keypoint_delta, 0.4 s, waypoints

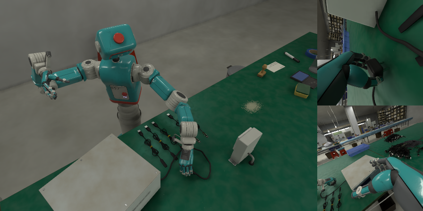R -349 452 560, 90 36 -25, -27 0 -96, 63, tips 10 -8 81, 14 69 82, 3 70 83, -8 70 80, -19 69 68. L 110 728 393, 29 95 -15, 43 1 90, 32, tips 10 -9 82, 14 -51 83, 3 -51 83, -8 -50 81, -18 -48 72. Camera 760, 0 70 72, 100 0 0

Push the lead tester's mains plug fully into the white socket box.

R500500500 L506471501486502483505498509t501477494i499513497m500508498r500505499l500502500
